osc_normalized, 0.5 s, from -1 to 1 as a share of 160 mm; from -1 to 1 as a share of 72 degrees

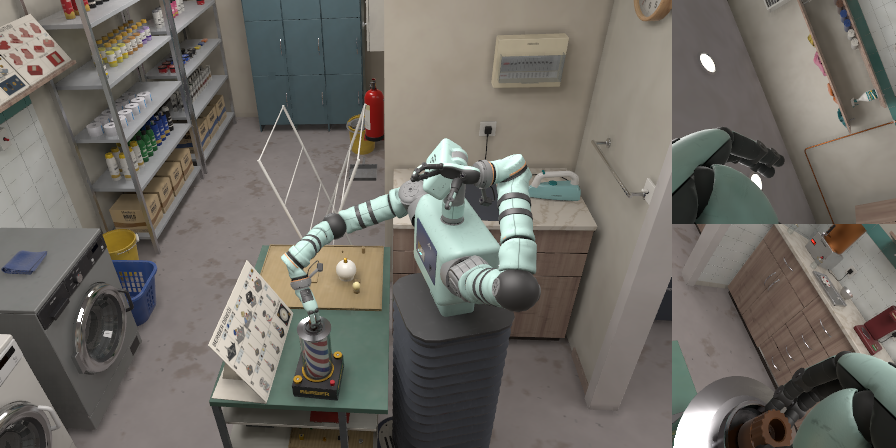R 440 33 1150, 1 -2 -100, -16 99 -2, 20, tips 12 22 104, 21 55 105, 5 55 105. L 156 257 1711, 81 54 -21, -58 69 -44, 81, tips 13 10 103, 18 -89 104, 3 -90 105. Base. Camera 511 1226 2340, -11 -81 -57, -98 18 -6

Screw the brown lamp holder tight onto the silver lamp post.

[0.001, 0.000, -0.001, 0.002, -0.002, -0.728, 0.86, 0.000, 0.000, 0.000, 0.000, 0.000, 0.000, 0.000, 0.000, 0.000, -0.001, 0.002, -0.001, 0.000, 0.000, 0.000, -1.00, 0.000, 0.000, 0.000, 0.000, 0.000, 0.000, 0.000, 0.000, 0.000, 0.000, 0.000, 0.000]
